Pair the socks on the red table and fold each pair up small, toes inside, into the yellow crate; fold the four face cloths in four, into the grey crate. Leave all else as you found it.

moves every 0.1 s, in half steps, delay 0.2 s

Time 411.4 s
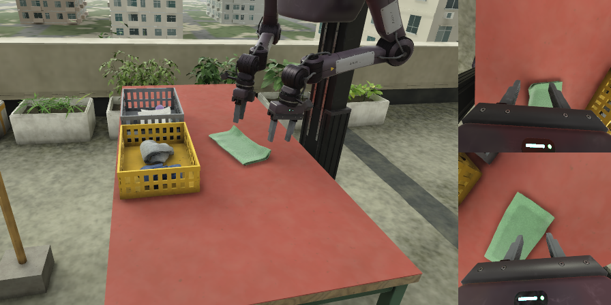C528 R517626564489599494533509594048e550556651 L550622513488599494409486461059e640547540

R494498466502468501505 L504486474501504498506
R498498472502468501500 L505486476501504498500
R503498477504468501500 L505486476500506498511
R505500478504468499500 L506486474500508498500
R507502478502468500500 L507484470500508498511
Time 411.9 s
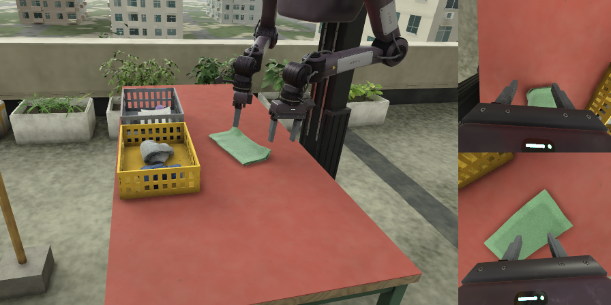C528 R515626554490599495503505600053e546559642 L551618505491599496407490464071e637548543

R509504477502468501500 L507484470500508498500
R510508479504468501500 L505486470500508498511
R508510482504468499500 L505486470500508498500
R507510486502468500500 L506488474500510498506
R504510493502474500500 L506490480500508498500
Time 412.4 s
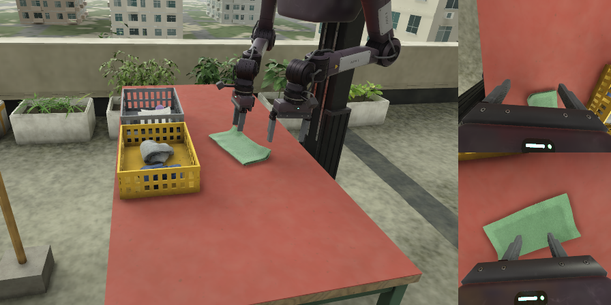C528 R516627547491600496472501596053e543560637 L552614497492600496404492472104e632549546

R503508497500482500500 L505494487
L503496495500502500500
R502500501500498500500
hold
L502500501
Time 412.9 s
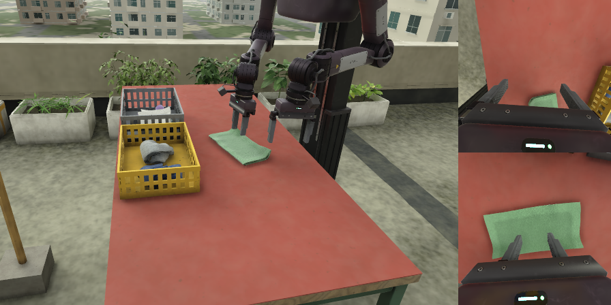C528 R517630545493600496453500588053e542560634 L553612492494600497403493477110e628551548

hold
R502508500
R502518500500498500500
R502526500
R504534499500496500500
R503538497
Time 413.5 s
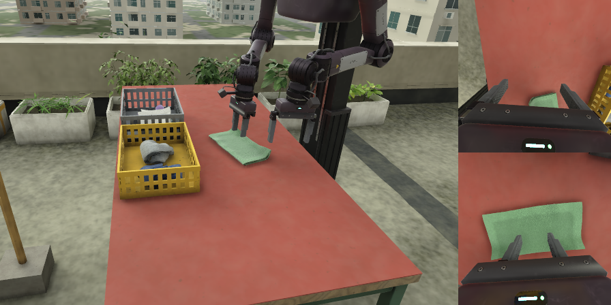C528 R517632545493600496452500588053e542560633 L553612492493600497403493477110e628551548

R503536497499496502500
R503528497
R502520501500498500500
R502510501
hold
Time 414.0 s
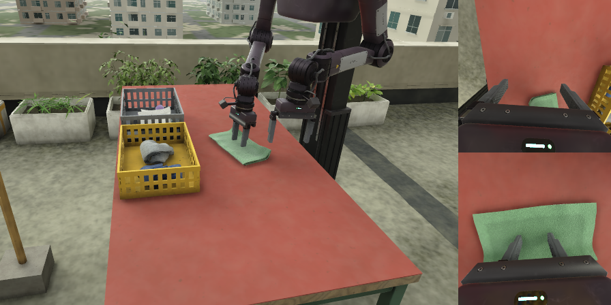C528 R518641544492600496450500586053e540560631 L553612492494600497403493477110e628551548

R500498500
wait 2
R500502502
R500506502
R500508500
R500508500
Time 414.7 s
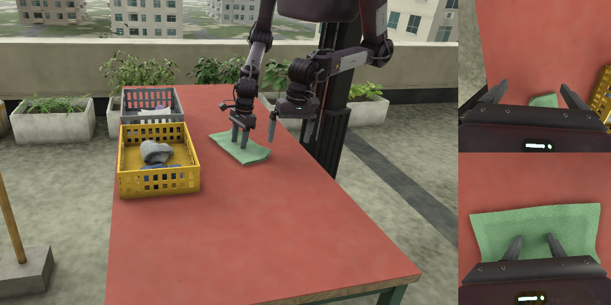C528 R518643544492600496449500586053e540560630 L553612492494600497403493477110e629551548

R500506502
hold
R500506502
hold
R500506502
hold
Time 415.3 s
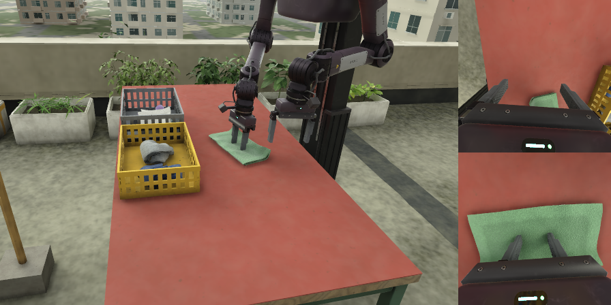C528 R518644544492600496449500586053e540560630 L553612492493600497403493477110e628551548

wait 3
R500508502500500500490
R500506502500500500490
R500506502500500500490
hold
hold
R501506504500500500503
R501506504500500500494
R501508504
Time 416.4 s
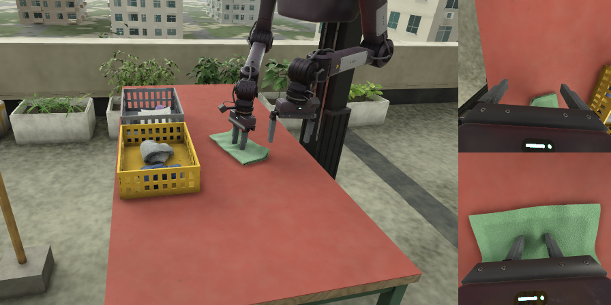C528 R518644543493600496449500586043e540560629 L553612492493600497403493477110e628551548

hold
hold
R501508504500500502490
hold
R501506506500500500495
hold
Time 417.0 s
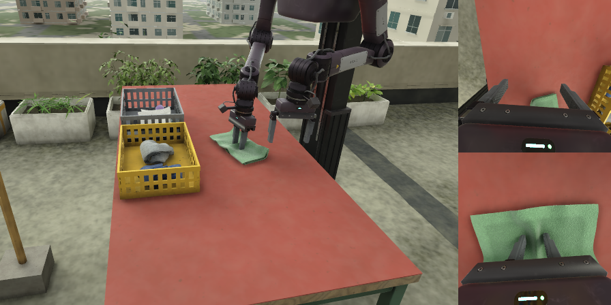C528 R518644543492600496449500586037e539560629 L553612492493600497403493477110e628551548

R503508505500500500491
hold
R503508505500500500494
hold
R504510507502500500490
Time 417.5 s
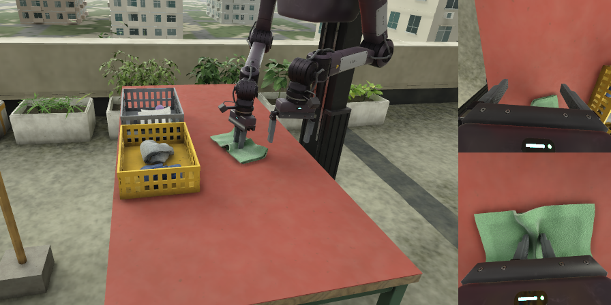C528 R518644543492600495449500586024e539560630 L553612492493600497403493477110e628551548

R504510507502500500490
R503508505
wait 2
R504508507500500500490
hold
R503510505502500500497
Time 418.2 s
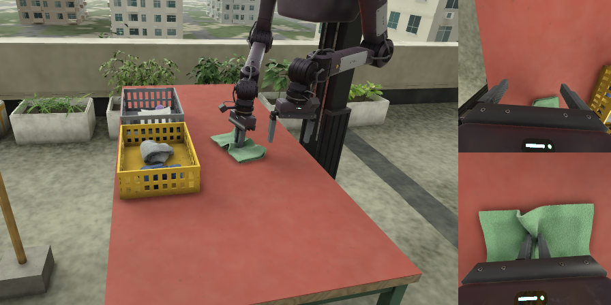C528 R518644543492600495449500586012e540560630 L553612492494600497403493477110e628551548

R503510505502500500495
R503508505502500500495
hold
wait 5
R504490507
R504470507
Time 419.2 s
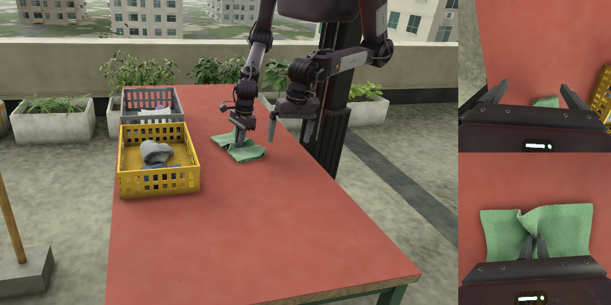C528 R518644543492600495449500586009e540560630 L553612492493600497403493477110e628551548

R501448506
R499430506
R497422505499500502500
R492422500497500505500
R485424499497500507500
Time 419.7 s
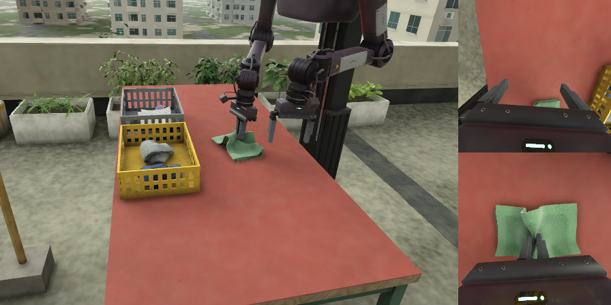C528 R518633544493600496449500586008e541560633 L553612492494600497403493477110e628551548

R482424500497500507500
R476426501497502507500
R471430507496506509500
R463436519496508511500
R456444531496508511500
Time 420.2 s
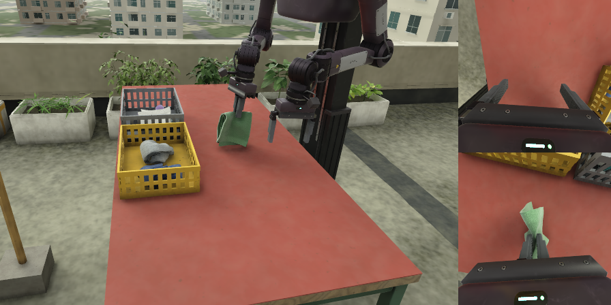C528 R514612544487599493449500586008e540560636 L553612492494600497403493477110e628551548

R449452538496510511500
R448458543498510511500
R447462545498510511500
R445464546496510511500
R442466544497510513500
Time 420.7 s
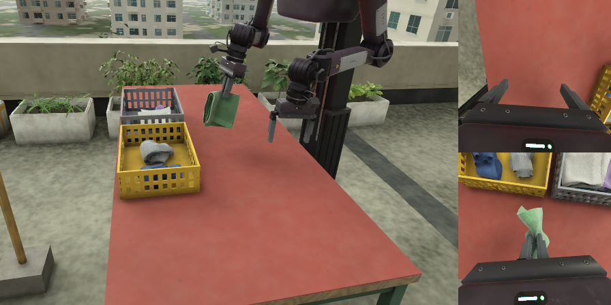C528 R501597552477597491456498590008e537558644 L553612492494600497403493477110e628551548

R440470541498512511500
R434474536498512509500
R433478532497510505500
R431480532497510505500
R431482528497510505500
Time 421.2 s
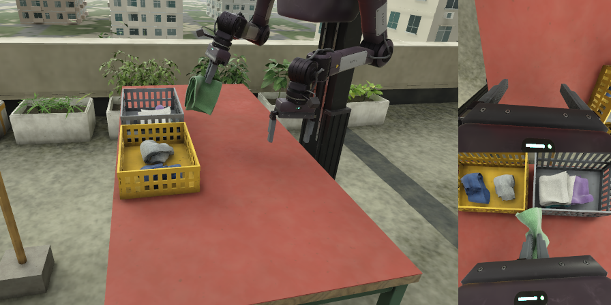C528 R486589563467594491464497593008e538556650 L553612492494600497403493477110e628551548

R428486525495512505500
R425490521495512503500
R426494517498508500500
R427498513501504498500
R427504511501502496500
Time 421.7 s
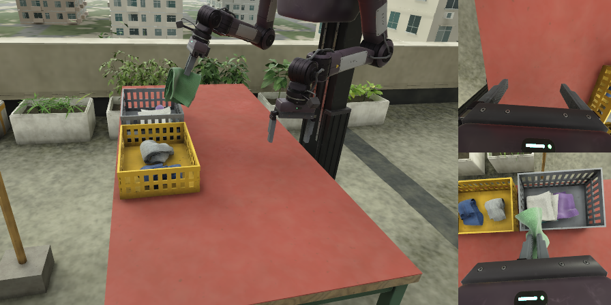C528 R464585571463592490474500597008e542559641 L553612492493600497403493477110e628551548

R426506509501502494500
R428510506502502491500
R433514503502500489500
R451516501500500490500
R469516501500502492500
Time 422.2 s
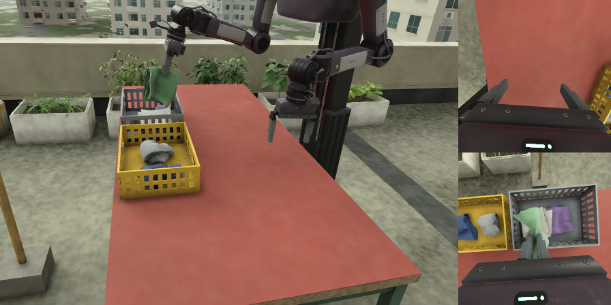C528 R443586574469595492475500597008e533560624 L553612492494600497403493477110e629551548

R488510501501502496500
hold
R502498501
hold
hold
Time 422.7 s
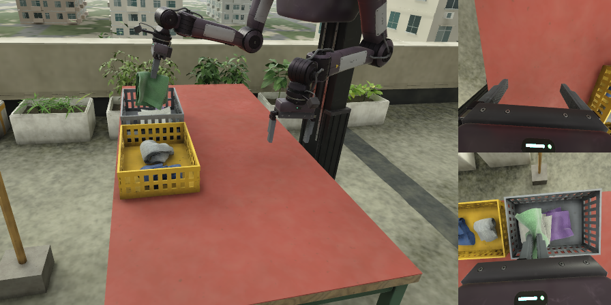C528 R435590574475597493475501597008e527558618 L553612492494600497403493477110e629551548

hold
hold
hold
hold
hold
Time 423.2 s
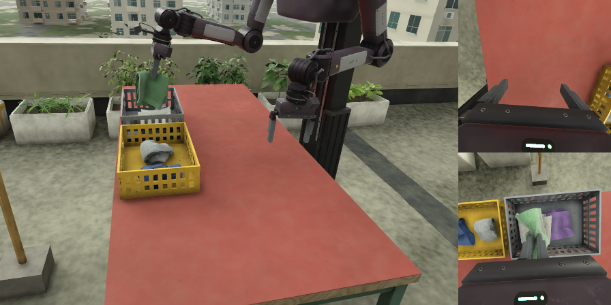C528 R434590574475597493475501597008e527558618 L553612492494600497403493477110e629551548

hold
hold
hold
hold
hold
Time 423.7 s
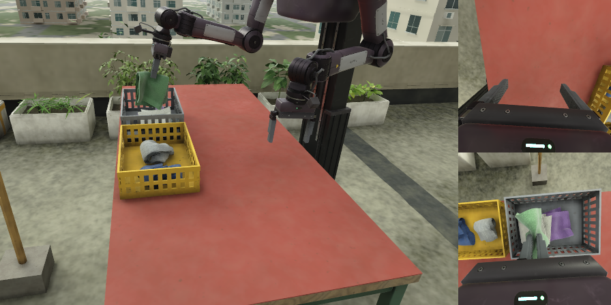C528 R435590574475597493475501597008e527558618 L553612492494600497403493477110e629551548

hold
hold
hold
R502506500499502496500
R501516498500502492500
